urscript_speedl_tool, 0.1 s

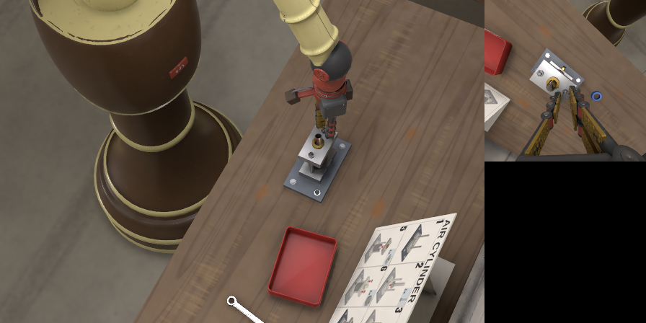R 69 1626 859, 0 100 0, -23 0 97, 19. Camera 1767, -7 90 43, 100 8 0

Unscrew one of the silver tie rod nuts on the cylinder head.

speedl(in_tool([0.001, 0.005, 0.004, 0.00, 0.00, 0.64]), a=5)
rq_move(236)
